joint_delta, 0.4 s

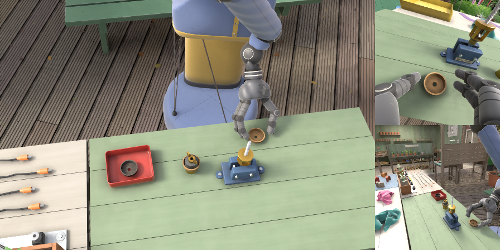R joints 123 -19 -124 135 -77 -40 -45, 574 144 42, 75 16 -64, 32 -94 14, 78, tips 0 -51 177, 15 50 178, -15 50 178. Torso joints 536. Camera 1254 -59 1171, -52 -3 -86, -8 100 1

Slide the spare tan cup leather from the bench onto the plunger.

R473497491492482484507501t500500500i500500500m500500500
